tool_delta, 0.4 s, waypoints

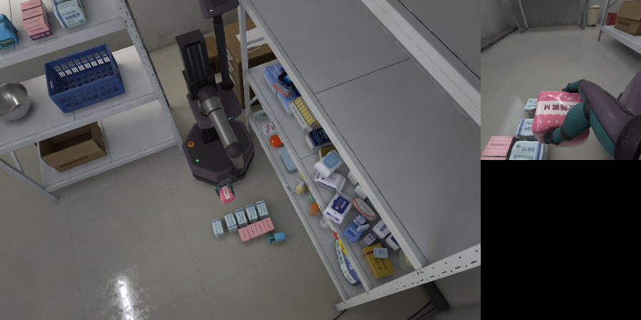R -228 2088 855, 4 78 -62, -100 0 -6, 78, tips 16 -8 123, 21 85 125, 4 85 126, -13 88 121, -28 83 109. Camera 2365, -5 88 47, 100 6 0

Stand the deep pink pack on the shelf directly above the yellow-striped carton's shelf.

R527500466500500500484t498507501i500500500m500498500r500499500l500499501
